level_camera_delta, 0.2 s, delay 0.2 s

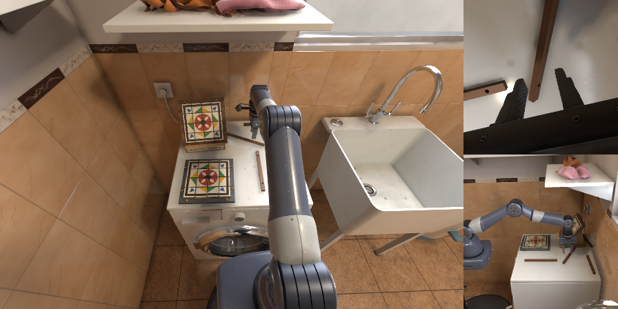R 110 644 716, -2 100 2, -5 -2 100, 40. Base. Camera 711, 0 75 66, 100 0 0

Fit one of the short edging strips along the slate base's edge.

R505501500498494497500 B500500500
